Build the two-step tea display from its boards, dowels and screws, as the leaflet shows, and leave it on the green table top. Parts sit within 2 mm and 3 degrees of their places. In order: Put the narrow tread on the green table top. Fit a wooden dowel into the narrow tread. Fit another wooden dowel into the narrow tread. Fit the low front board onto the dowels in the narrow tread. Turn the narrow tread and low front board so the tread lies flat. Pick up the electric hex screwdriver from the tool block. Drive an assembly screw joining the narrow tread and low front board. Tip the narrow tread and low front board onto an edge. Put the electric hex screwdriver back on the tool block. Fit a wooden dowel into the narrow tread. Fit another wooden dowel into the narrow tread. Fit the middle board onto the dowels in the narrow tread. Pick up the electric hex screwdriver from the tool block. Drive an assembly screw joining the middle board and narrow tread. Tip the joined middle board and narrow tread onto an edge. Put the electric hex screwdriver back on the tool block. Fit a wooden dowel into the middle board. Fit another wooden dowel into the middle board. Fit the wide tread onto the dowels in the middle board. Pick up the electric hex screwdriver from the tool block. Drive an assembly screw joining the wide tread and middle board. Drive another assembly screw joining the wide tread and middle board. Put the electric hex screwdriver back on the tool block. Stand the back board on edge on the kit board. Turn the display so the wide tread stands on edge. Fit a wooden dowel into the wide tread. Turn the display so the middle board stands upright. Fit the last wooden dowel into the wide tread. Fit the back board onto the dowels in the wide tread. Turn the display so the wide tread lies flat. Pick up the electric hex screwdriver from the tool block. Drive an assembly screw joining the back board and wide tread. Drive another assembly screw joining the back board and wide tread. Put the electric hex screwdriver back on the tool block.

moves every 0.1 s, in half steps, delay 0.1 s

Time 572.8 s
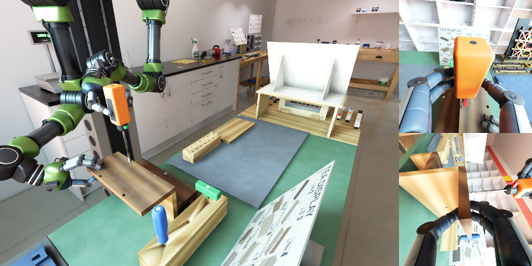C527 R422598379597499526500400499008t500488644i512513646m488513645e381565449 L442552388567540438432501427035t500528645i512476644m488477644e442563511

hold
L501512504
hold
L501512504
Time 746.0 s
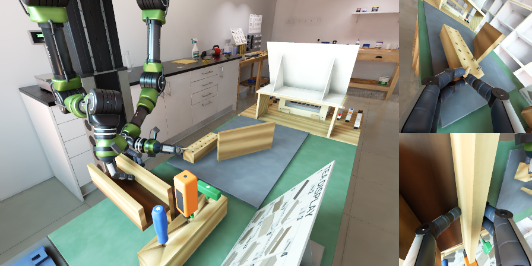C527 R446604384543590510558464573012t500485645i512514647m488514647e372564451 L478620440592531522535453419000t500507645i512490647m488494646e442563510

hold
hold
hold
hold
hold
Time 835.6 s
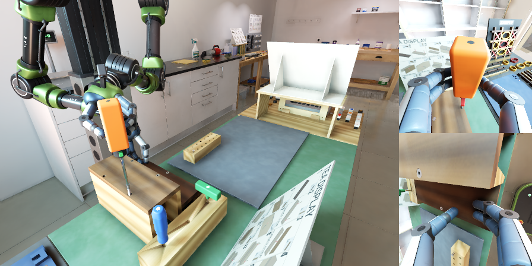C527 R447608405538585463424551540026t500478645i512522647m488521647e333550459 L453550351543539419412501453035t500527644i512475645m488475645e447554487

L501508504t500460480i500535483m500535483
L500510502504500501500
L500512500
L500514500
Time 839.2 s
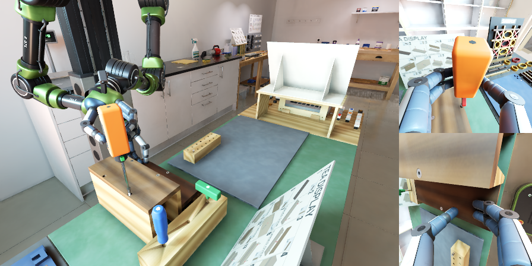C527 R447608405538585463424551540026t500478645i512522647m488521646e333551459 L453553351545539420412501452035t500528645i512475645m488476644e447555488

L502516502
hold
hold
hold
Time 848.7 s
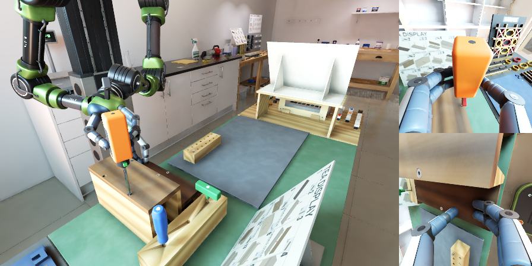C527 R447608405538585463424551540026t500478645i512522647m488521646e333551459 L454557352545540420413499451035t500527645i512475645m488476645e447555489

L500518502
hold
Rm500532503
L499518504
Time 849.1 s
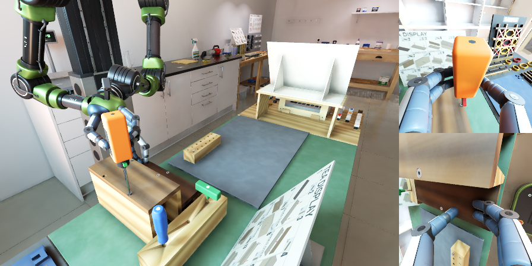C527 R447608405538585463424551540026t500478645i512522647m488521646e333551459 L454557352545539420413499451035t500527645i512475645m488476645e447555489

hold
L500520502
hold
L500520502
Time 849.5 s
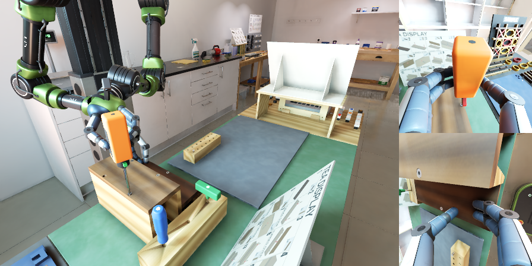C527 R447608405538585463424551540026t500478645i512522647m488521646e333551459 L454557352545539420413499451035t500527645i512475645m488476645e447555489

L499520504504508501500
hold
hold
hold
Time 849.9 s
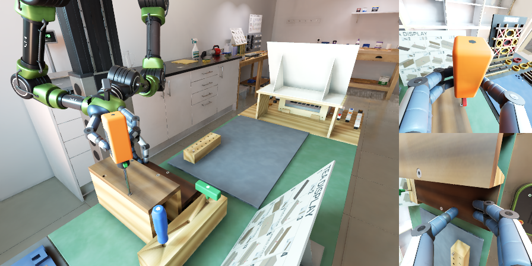C527 R447608405538585463424551540026t500478645i512522647m488521646e333551459 L454558352545539420413499450035t500528645i512475645m488476645e447555489

Lt500456472i500531490
hold
hold
L500516502
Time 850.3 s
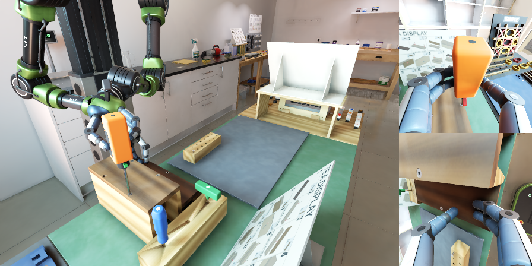C527 R447608405538585463424551540026t500478645i512522647m488521646e333551459 L454558352545539420413499450035t500527645i512475645m488476645e447555489

hold
hold
Rm500532504
hold
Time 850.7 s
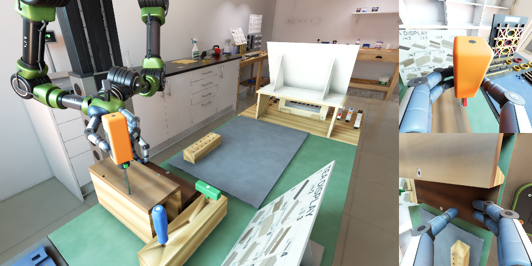C527 R447608405538585463424551540026t500478645i512522647m488521646e333551459 L454558352546539420414499450035t500528645i512475645m488476644e447555489

hold
L500512502504502501500
Rm500532503 L500510502502494500500
L498508502500488500500
L498506502500486500500
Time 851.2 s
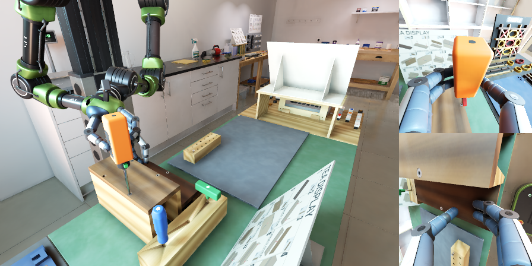C527 R447608405538585463424551540026t500478645i512522647m488521647e333551459 L454558352549539422416499446035t500527645i512475645m488476645e446555488

L498502502500486500500
L498498502502488500500i500533488m500533488
L498496502i500535487m500534487
L498496502500500500500
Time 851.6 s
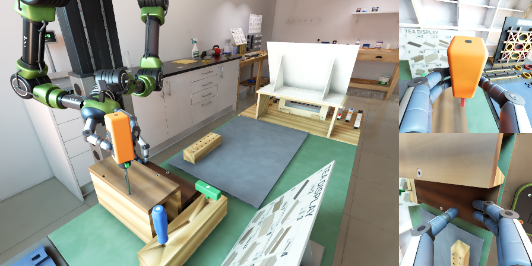C527 R447608405538585463424551540026t500478645i512522647m488521647e333551459 L454558352557539428422499437035t500525643i512473646m488473646e444554487

Li500536486m500536486
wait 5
Lt500460475m500536485
hold
Rm500533502 L498496502
hold
hold
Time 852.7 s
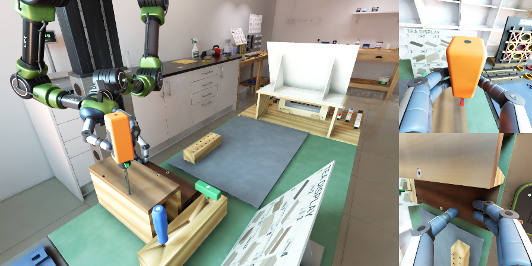C527 R447608405538585463424551540026t500478645i512522647m488521647e332550458 L454558352558539429423499436035t500524643i512472647m488473647e444554487

L500474502
L503454509
Rm500532503 L515446535
L530472571t500461477i500538484m500538484
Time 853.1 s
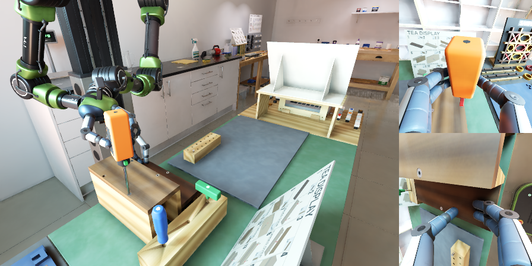C527 R447608405538585463424551540026t500478645i512522647m488521646e333550458 L454553352558539428423499437034t500523642i512472647m488472647e444554487

L541490599500502500500
L548498611
L551504615
L551508615500500498500
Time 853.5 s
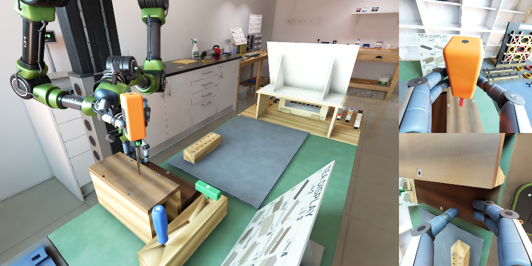C527 R447608405538585463424551540026t500478645i512522647m488521646e333551458 L461551369557539428422498438034t500523642i512472647m488472647e448561503

L551512615
L549514615
L549516615
L551520615502500498500
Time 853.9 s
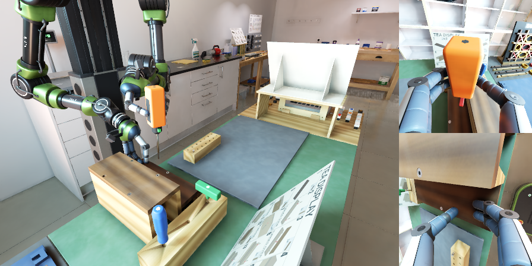C527 R447608405538585463424551540026t500478645i512522647m488521646e333551459 L469552387557539427421499438034t500523642i512472647m488472647e449564518

Rm500531504 L551524613t500462478m500539482
L549526613
L548530611
L548536609
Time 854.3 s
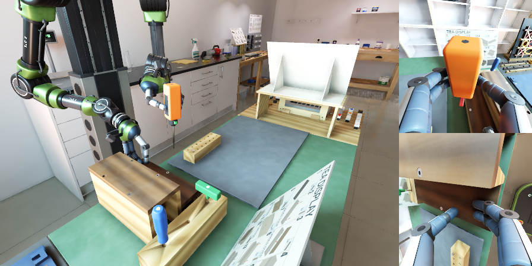C527 R447608405538585463424551540026t500478645i512522647m488521646e333551459 L478556407556539427421500439034t500523642i512472647m488472647e447565538

L548544607500500498500
L547552602
L542564595502500498500
L536570580t500463479i500539483
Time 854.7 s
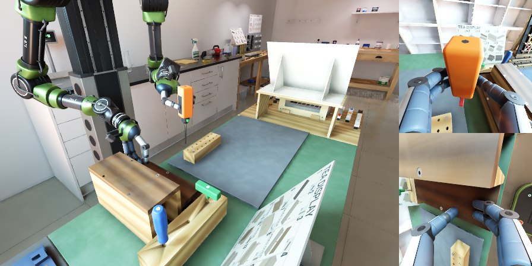C527 R447608405537585463424551540026t500478645i512522647m488521647e333550459 L487564427556539427421500439034t500523642i512472647m488472647e438561556

L522552552
L510526524
hold
hold
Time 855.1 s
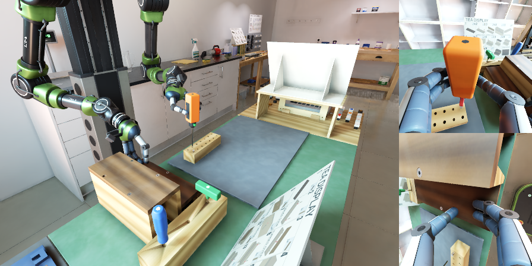C527 R447608405538585462424551540026t500478645i512522647m488521647e333551459 L491573438556539427421501439034t500523642i512472647m488472647e429557562

Rm500532503 L500500500
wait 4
L502502498t500463481
hold
hold
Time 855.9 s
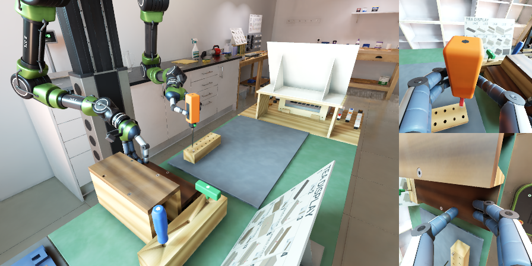C527 R447608405537585462424551540026t500478645i512522647m488521647e333551459 L491574438557539428421501439034t500523642i512472647m488472647e429557562

hold
L500508500500498498500
L498516498503498496500
L496520497503500496500
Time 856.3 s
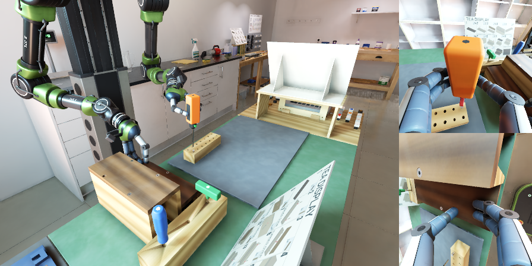C527 R447608405538585462424551540026t500478645i512522647m488521647e333551459 L492575437558539428421502438034t500524642i512472647m488472647e430557562

L496520497503500496500
L498516500
L500514500
L500510500
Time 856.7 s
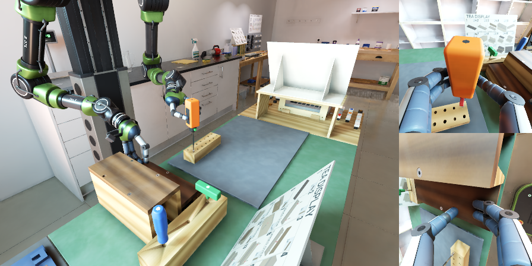C527 R447608405537585462424551540026t500478645i512522647m488521647e333551459 L491579437558539429421504438034t500524642i512472647m488472647e430557563

Rm500533503 L500508500
L500510502
L500512502
L500512502
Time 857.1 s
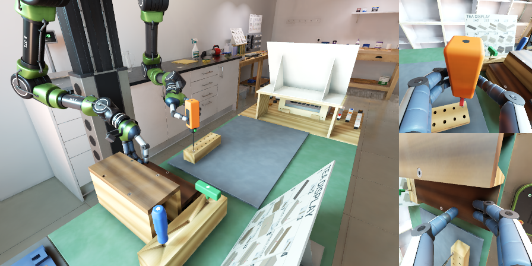C527 R447608405538585462424551540026t500478645i512522647m488521647e333550459 L491579437558538428421504438034t500524642i512472647m488472647e430557563

hold
hold
L500508500
hold
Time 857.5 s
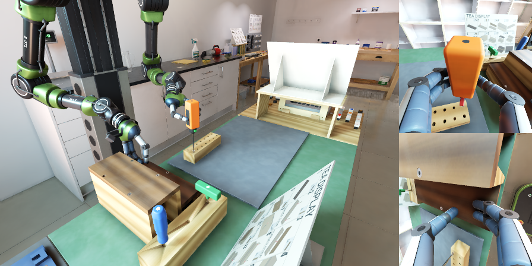C527 R447608405538585462424551540026t500478645i512522647m488521647e333551459 L491580437558538429422504438034t500524642i512472647m488472647e430557563

hold
Lt500463482i500539482m500539481
hold
hold
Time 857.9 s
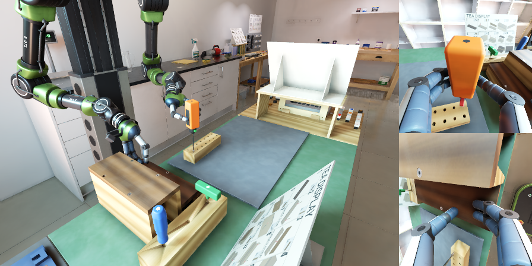C527 R447608405538585462424551540026t500478645i512522647m488521647e333551459 L491580437559538429422504438035t500524643i512473647m488473647e430557563

hold
hold
Lt500461480i500537484m500537483
hold
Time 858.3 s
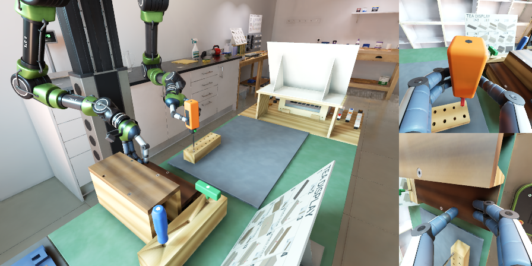C527 R447608405538585462424551540026t500478645i512522647m488521647e333551459 L491580437559538429422504438035t500525643i512473646m488474646e430557563

Rm500533502
hold
hold
hold
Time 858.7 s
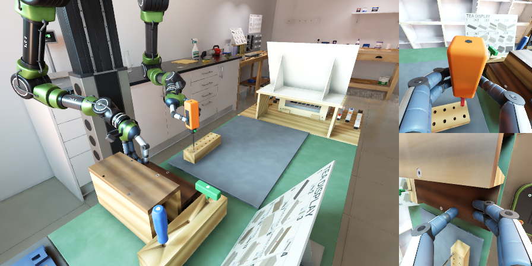C527 R447608405538585462424551540026t500478645i512522647m488521646e333551459 L491580437559538429422504438035t500525643i512473646m488474646e430557563

L502500500
L502492498
L502474498
Rm500533503 L502454498
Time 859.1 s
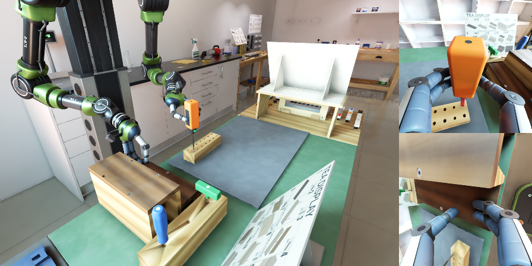C527 R447608405538585462424551540026t500478645i512522647m488521646e333551459 L491579437558539429421504438035t500525643i512473646m488474646e430557563

Rm500533503 L500442500
L498440498
L496436487500502500500
L492428472500506500500
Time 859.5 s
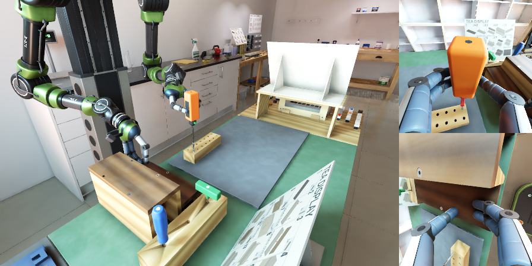C527 R447608405537585462424551540026t500478645i512522647m488521646e333551459 L491569437558539429421504438035t500525643i512473646m488474646e431558562

L483418453500508498500
L476414436502510498500
L467416422502512498500
L462422415502514500500
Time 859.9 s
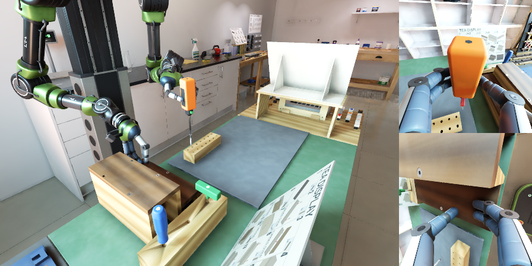C527 R447608405537585462424551540026t500478645i512522647m488521646e333551459 L488555428555540426418506442035t500525643i512473646m488474646e437561555

L455430410502514498500
L448440407502514498500
L440450406500514500500
Rm500532504 L433458409500514500500
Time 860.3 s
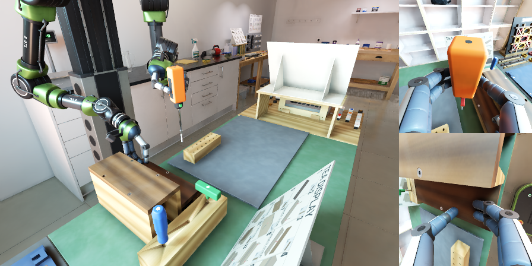C527 R447608405537585463424551540026t500478645i512522647m488521646e333551458 L479543411549540422414507450035t500525643i512473646m488474646e447565536

L429464410500512500500
L422466413500512500500
Rm500532503 L418472417498512500500
L413476420498512500500
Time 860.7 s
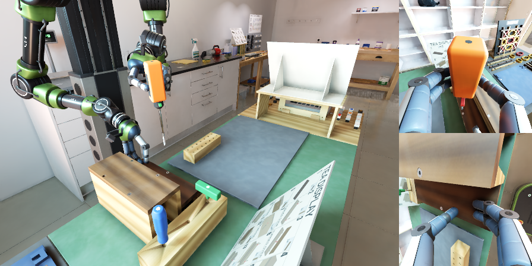C527 R447608405538585463424551540026t500478645i512522647m488521647e333550458 L464536392542540419410507457035t500525643i512473646m488474646e450564515

L408484425498512502500
L403492431498512502500
L401506436498510502500
L398518442498510502500
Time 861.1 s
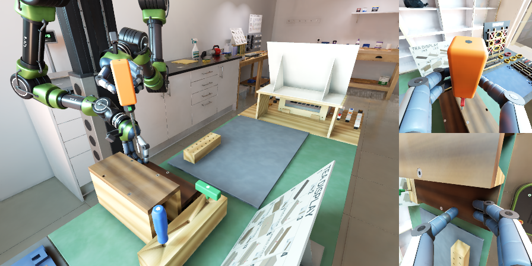C527 R447608405538585463424551540026t500478645i512522647m488521647e333550458 L447535379537540416407506463035t500525643i512473646m488474646e447561503

L399530448498510502500
L406538455498508502500
L436530472498506502500
Rm500532503 L469514489
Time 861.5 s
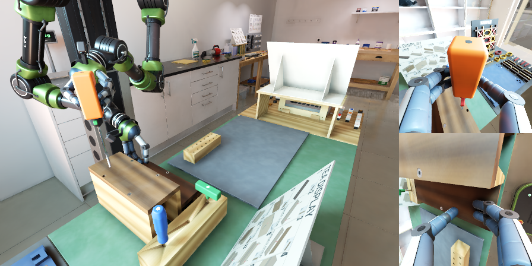C527 R447608405538585463424551540026t500478645i512522647m488521647e333550458 L431540371533539414406505467035t500525643i512474646m488474646e443560499

hold
hold
hold
hold
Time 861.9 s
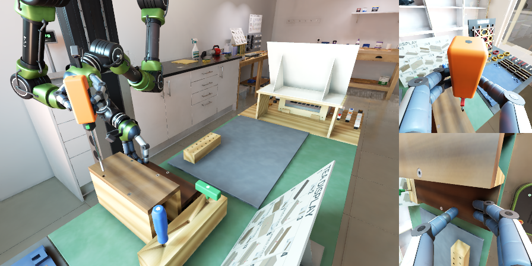C527 R447608405538585463424551540026t500478645i512522647m488521647e333550458 L429541370532539413406505467035t500525643i512473646m488474646e442559499

hold
Lt500462481i500537483m500537482
Rm500531503
hold
L501496504
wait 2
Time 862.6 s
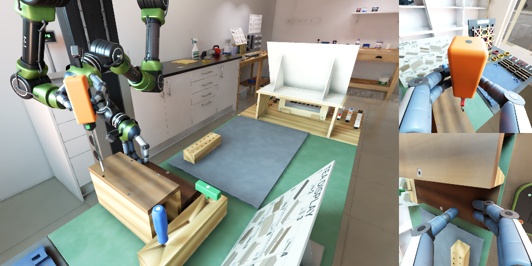C527 R447608405538585463424551540026t500478645i512522647m488521647e333550458 L429541370532539413406505468035t500526644i512474646m488474646e443559499

hold
L502510502499500504500
L504522503
L504526503497500504500
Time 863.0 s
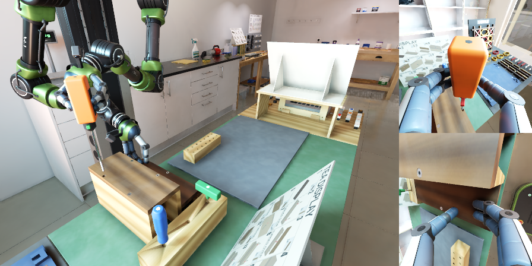C527 R447608405538585463424551540026t500478645i512522647m488521647e333550458 L429542370531539413405504468035t500526644i512474646m488474646e443559499

L502520502
L501516504
L501514504
L502508502
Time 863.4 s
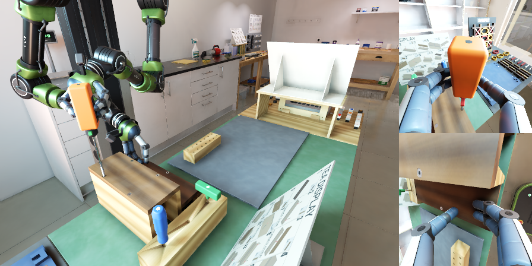C527 R447608405538585463424551540026t500478645i512522647m488521647e333550459 L429546370531539413405502468035t500526644i512474646m488474646e443560501

hold
hold
L500498502
hold
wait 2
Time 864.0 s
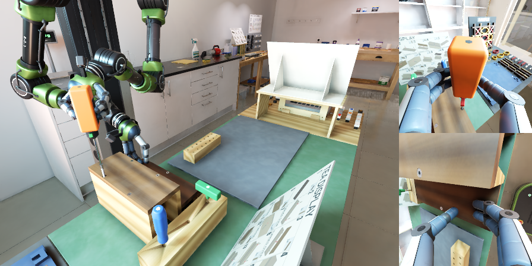C527 R447608405538585463424551540026t500478645i512522647m488521647e333550458 L429547370531539413405502468035t500526644i512474646m488474646e443561502

L502508502
L502518502
L502520502
L500512502
L500508502502500500500
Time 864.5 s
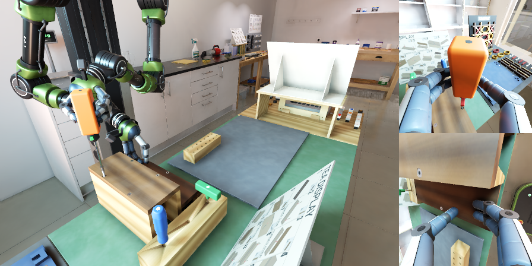C527 R447608405538585463424551540026t500478645i512522647m488521647e333550458 L430550370531538413405502467035t500526644i512474646m488474646e444561503

L500510502
L500512502504500503500
L502514502
hold
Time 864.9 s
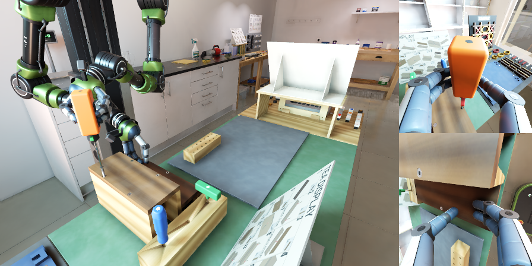C527 R447608405538585463424551540026t500478645i512522647m488521647e333550459 L429550370531539413405502467035t500526644i512474646m488474646e444561503

L502516500
hold
hold
L500516502
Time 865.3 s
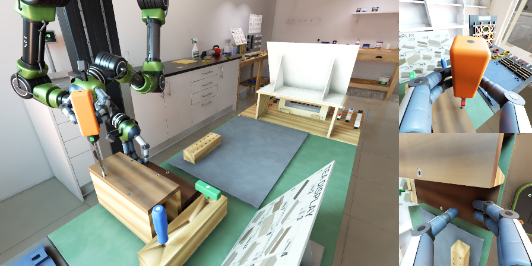C527 R447608405538585463424551540026t500478645i512522647m488521647e333551459 L430550370531539413406501467035t500527644i512475646m488475645e444561503

hold
hold
L502514502
L502514500
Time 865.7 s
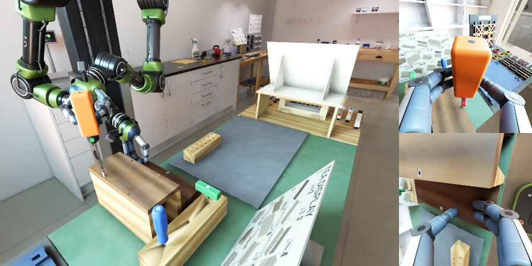C527 R447608405538585463424551540026t500478645i512522647m488521647e333551459 L429551370531539413406501467035t500527644i512475645m488475645e444561503

L502514500t500459480i500534485m500534484
hold
L500514502
hold
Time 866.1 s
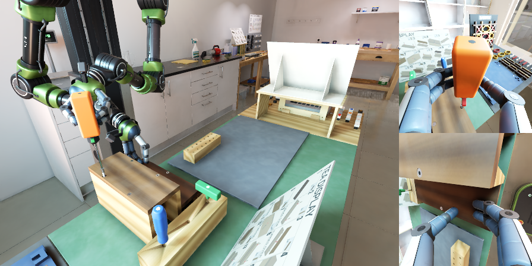C527 R447608405538585463424551540026t500478645i512522647m488521647e333551459 L429551370531539413406501466035t500528645i512475645m488476645e444561503

L502514502t500458478
L502514502
hold
L502514502
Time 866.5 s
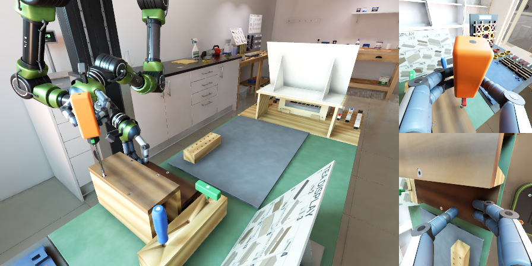C527 R447608405538585463424551540026t500478645i512522647m488521647e333551459 L429552370532539413406501466035t500528645i512476645m488476644e444561503

hold
L502514500
L500514500
L500514502
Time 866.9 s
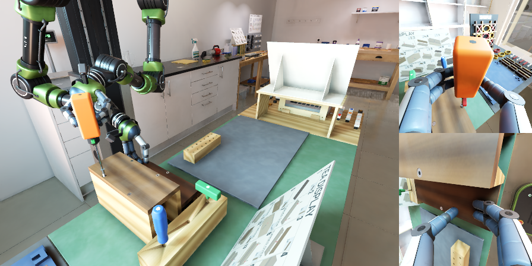C527 R447608405538585463424551540026t500478645i512522647m488521647e333551459 L430552370532539413406501466035t500528645i512476645m488476644e444561503

L500514502
L502514502
L502514502
L502514502
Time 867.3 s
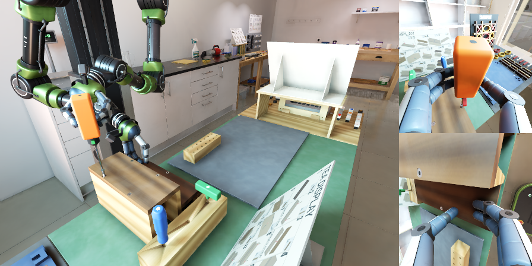C527 R447608405538585463424551540026t500478645i512522647m488521647e333551459 L429553370532539414406501466035t500528645i512476645m488476644e444561504

hold
L500514502504504499500
L500514502
L500516502i500532487m500532486
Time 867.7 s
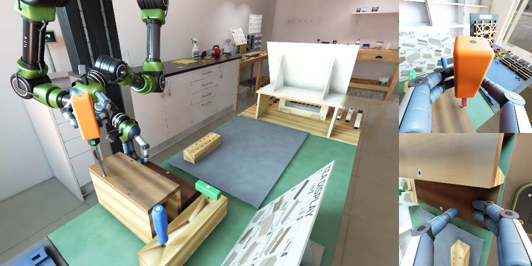C527 R447608405538585463424551540026t500478645i512522647m488521647e333551459 L429553370532539414406501466035t500528645i512476644m488477644e444561504

hold
L502516502
hold
L502516502
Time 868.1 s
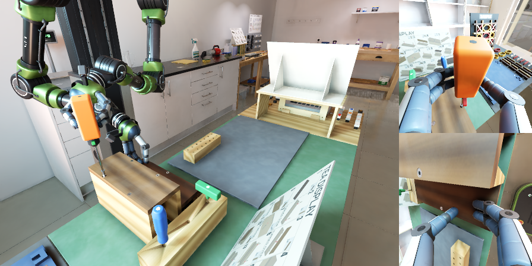C527 R447608405538585463424551540026t500478645i512522647m488521647e333551459 L429553370532539414406502466035t500528645i512476644m488477644e444561504

hold
hold
hold
hold
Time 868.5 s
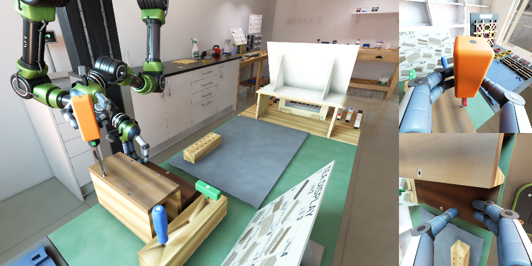C527 R447608405538585463424551540026t500478645i512522647m488521647e333551459 L429554370532539414406501466035t500528645i512476644m488477644e444561504

hold
hold
hold
hold
